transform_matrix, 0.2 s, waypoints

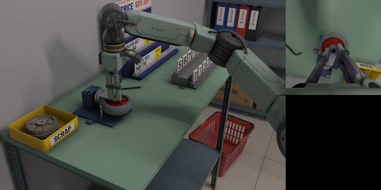R 729 -248 96, 0 0 -100, 19 98 0, 20. Base. Camera 563 602 559, 8 -87 -48, -100 -9 0
matrix: -0.982 0.187 0.003 0.729 0.187 0.982 -0.002 -0.248 -0.004 -0.001 -1.000 0.096; gripper: 0.020
base: 0.000 0.000 0.000

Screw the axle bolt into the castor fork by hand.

matrix: -0.998 0.066 0.004 0.728 0.066 0.998 -0.002 -0.248 -0.004 -0.001 -1.000 0.097; gripper: 0.007
